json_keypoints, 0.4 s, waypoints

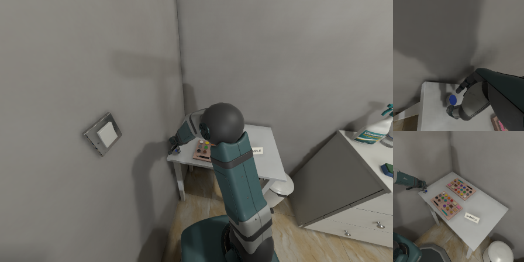R 572 205 28, 4 -8 -100, 88 47 -1, 22, tips 15 21 124, 15 72 125, 6 43 74. Base. Camera 23 161 687, 72 -11 -68, -15 -99 0
{"arm": {"points": [567.3, 214.9, 147.0, 553.5, 195.1, 27.7, 590.2, 214.4, 27.4], "thumb": [14.9, 21.2, 124.1], "index": [15.1, 72.2, 125.1], "middle": [6.2, 43.2, 74.1]}, "base": [0.0, 0.0, 0.000]}

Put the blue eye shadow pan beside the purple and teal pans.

{"arm": {"points": [566.9, 214.9, 136.5, 557.3, 197.3, 17.1, 586.1, 212.5, 17.0], "thumb": [15.1, 28.3, 124.2], "index": [15.2, 65.8, 125.2], "middle": [6.1, 43.4, 74.1]}}
